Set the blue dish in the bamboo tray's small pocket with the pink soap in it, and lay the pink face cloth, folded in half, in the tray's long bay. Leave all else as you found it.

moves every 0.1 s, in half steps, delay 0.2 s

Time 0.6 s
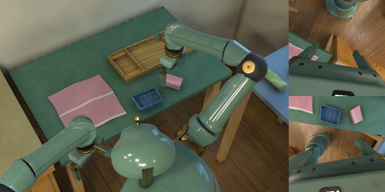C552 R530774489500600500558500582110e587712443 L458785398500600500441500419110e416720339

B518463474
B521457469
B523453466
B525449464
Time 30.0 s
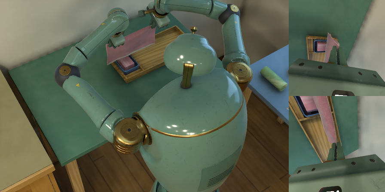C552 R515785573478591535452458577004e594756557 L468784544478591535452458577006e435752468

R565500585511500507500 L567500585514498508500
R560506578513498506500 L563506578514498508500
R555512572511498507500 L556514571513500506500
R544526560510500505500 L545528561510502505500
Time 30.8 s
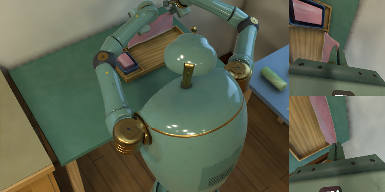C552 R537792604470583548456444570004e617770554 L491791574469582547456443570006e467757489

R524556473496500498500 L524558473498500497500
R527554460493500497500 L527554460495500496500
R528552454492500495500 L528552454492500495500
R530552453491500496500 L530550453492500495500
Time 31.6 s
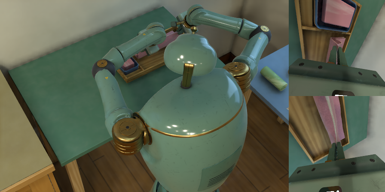C552 R548815592473587542454450573004e631777547 L502814562473587542453450573006e465769489

R521530466487500491500 L523530465486500492500
R522530467487500491500 L521528466486500492500
R520528468487500491500 L520526468487500491500
R515518474490500495500 L516520476491500494500
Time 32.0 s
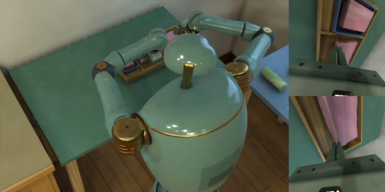C552 R553822584478591535451459577004e634777545 L507821555478591534451459577006e465772489

R510512482493500497500 L510514482495500496500
R506506491496500498500 L504504491496500498500
L501500497
R500500500
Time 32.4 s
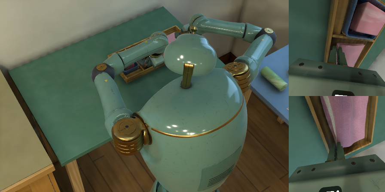C552 R556826580481594530450465579004e636778544 L510825550482594529450465579006e464774488

hold
hold
R502498499500500500515 L502498499501500502510
R501496497500500500511 L502496499
R502490496 L502490496
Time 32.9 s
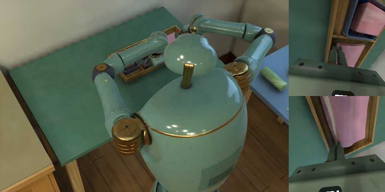C552 R556826580482594529450465579004e636778544 L509825550482594528450466580006e464774488

R503484493 L503482493
R505472490 L505470490
R508458486499500498512 L508458486499500498512
R511442484496500498500 L508444483496498498500
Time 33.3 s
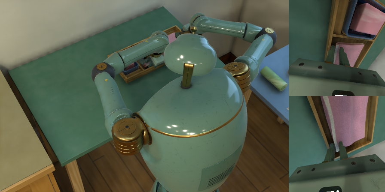C552 R556824579482594529450465579015e636777544 L510824550481594529450466579016e464773488

R512432481493500497536 L512434478493500497532
R514420477489500493500 L514420477489500493500
R516412476484500489533 L516412476484500489532
R515410474483500487500 L516410476481500488500
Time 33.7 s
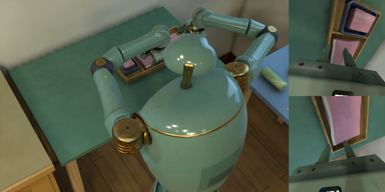C552 R558813576483595527449468580057e637773544 L512813546483595527449468580057e464765488

R514416477484500489512 L514416477482500490512
R511436484487500491500 L510436482487500491500
R505460490491500494500 L507462489492500495500
R503480493 L504482495
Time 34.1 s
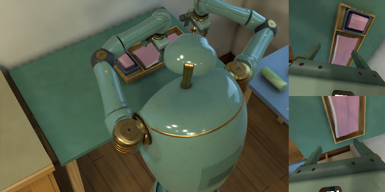C552 R562795571490598516447481583101e634765546 L515794541490598515447482583101e466752487

hold
hold
hold
hold
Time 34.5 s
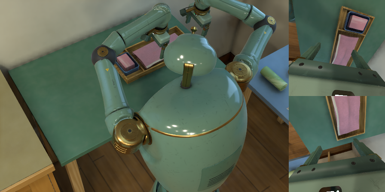C552 R562790570493599512447486583101e632762547 L516789540493599512447486584101e467748487

hold
hold
hold
hold
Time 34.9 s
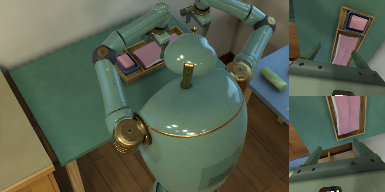C552 R562790570493599512447486583101e632762547 L516789540492599512447486584101e467748487

hold
hold
hold
hold
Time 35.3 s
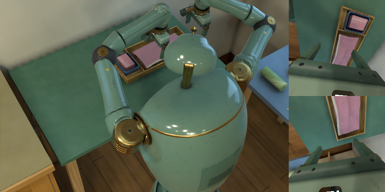C552 R562790570493599512447486583101e632762547 L516789540492599512447486584101e467748487

done
